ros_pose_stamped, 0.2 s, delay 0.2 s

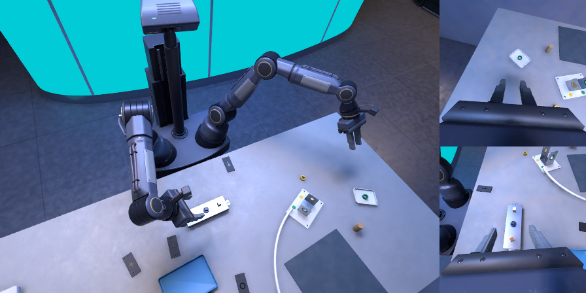R 490 -131 131, -8 64 -77, 99 14 0, 70. L 534 551 165, 64 11 -76, 18 -98 0, 31. Base. Camera 794 -246 955, -49 30 -82, 44 89 7
right_pose: {position: {x: 0.4898, y: -0.1310, z: 0.1311}, orientation: {x: -0.617, y: -0.708, z: -0.226, w: 0.257}}
right_gripper: {position: 0.0697}
left_pose: {position: {x: 0.5341, y: 0.5512, z: 0.1654}, orientation: {x: -0.936, y: -0.083, z: -0.342, w: 0.030}}
left_gripper: {position: 0.0307}
base: {forward: 0.0000, left: 0.0000, turn_left: 0.000}

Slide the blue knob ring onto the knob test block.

right_pose: {position: {x: 0.4937, y: -0.1618, z: 0.1610}, orientation: {x: -0.616, y: -0.709, z: -0.227, w: 0.257}}
left_pose: {position: {x: 0.5342, y: 0.5510, z: 0.1654}, orientation: {x: -0.936, y: -0.083, z: -0.342, w: 0.030}}
base: {forward: 0.0001, left: 0.0000, turn_left: 0.000}
